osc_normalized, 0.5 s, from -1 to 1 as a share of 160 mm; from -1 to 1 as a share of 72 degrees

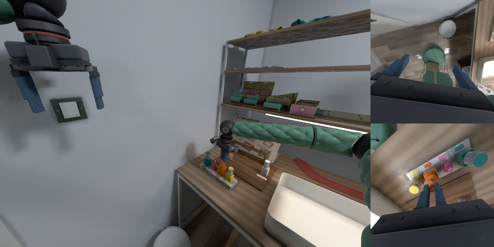R 704 -434 148, 0 -1 -100, 99 14 0, 14. L 498 154 561, 0 0 -100, 0 -100 0, 110. Base. Camera 150 -27 624, 90 -26 -35, -27 -96 0

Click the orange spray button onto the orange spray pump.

[-0.003, 0.019, -0.031, 0.000, 0.000, 0.000, 0.86, 0.000, -0.006, 0.000, 0.000, 0.000, 0.000, -1.00, 0.000, 0.000, 0.000]
